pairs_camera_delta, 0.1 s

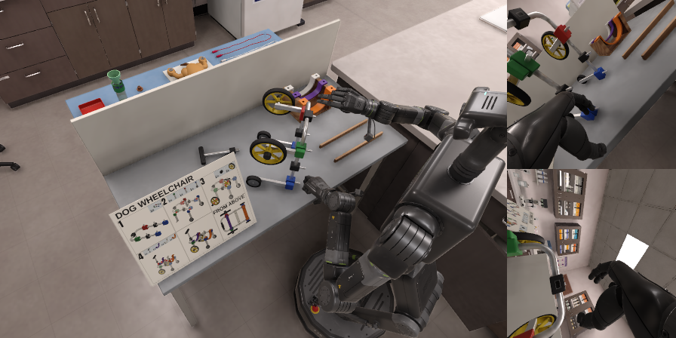R 259 -247 1176, -83 -28 48, -49 -2 -87, 66, tips 15 6 124, 24 87 125, 6 87 125, -10 40 66, -21 39 60. L 236 97 1311, -22 41 89, 33 89 -33, 66, tips 15 -6 125, 24 -87 126, 6 -87 126, -10 -40 66, -21 -39 59. Base. Camera 1179, 3 -59 -81

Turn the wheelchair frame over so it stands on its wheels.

R: position x=+7 y=+0 z=+13 rotation rx=+5.1 ry=-2.4 rz=+0.1 grip=-1 thumb thumb_x=+0 thumb_y=+0 thumb_z=+0 index index_x=+0 index_y=-1 index_z=+0 middle middle_x=+0 middle_y=+0 middle_z=+0 ring ring_x=+0 ring_y=+0 ring_z=+0 little little_x=+0 little_y=+0 little_z=-1 | L: position x=+4 y=-4 z=+7 rotation rx=-3.5 ry=-4.8 rz=+7.1 grip=+1 thumb thumb_x=+0 thumb_y=+0 thumb_z=+0 index index_x=+0 index_y=+0 index_z=+0 middle middle_x=+0 middle_y=+0 middle_z=+0 ring ring_x=+0 ring_y=+0 ring_z=-1 little little_x=+0 little_y=+0 little_z=+0
